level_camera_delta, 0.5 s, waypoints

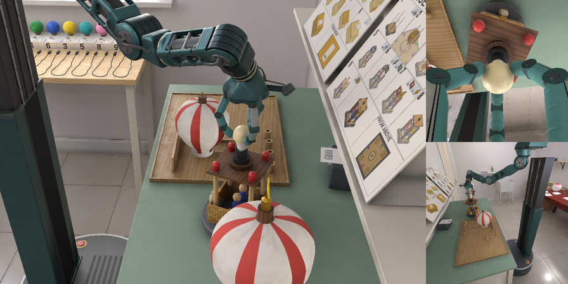R 73 569 916, -1 100 0, -65 -1 -76, 38, tips 0 -26 152, 24 14 152, -24 14 152. Base. Camera 838, 0 54 84, 100 -1 0

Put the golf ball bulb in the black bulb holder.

R499503499500525500484t500511496i485492493m515491493 B500500500
